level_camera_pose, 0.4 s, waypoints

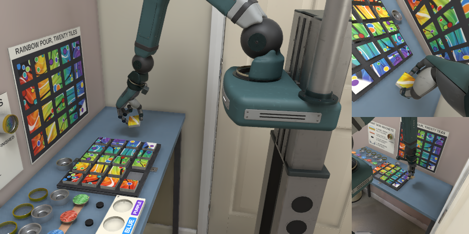R -153 504 1082, 31 94 18, -95 30 4, 26, tips 15 19 124, 15 75 125, 6 45 63. Base. Camera 593, 1 41 91, 100 -2 0
R462626520531594518405530504026t500500500i500500500m500500500 B500500500

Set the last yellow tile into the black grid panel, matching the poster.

R464624505533584543431553450011t501510499i501490499
